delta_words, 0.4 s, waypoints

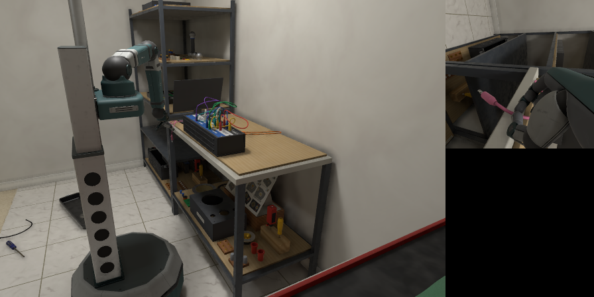R -324 559 1852, 57 72 39, -53 -3 85, 0, tips 18 37 107, 19 50 108, 7 45 63. Base. Camera 1339, 0 35 94, 100 0 0

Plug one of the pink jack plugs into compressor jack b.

R right 21 up 158 near 31 tipnear 5 cw 11 tipleft 11t501509495i502492494m500500500 B500500500
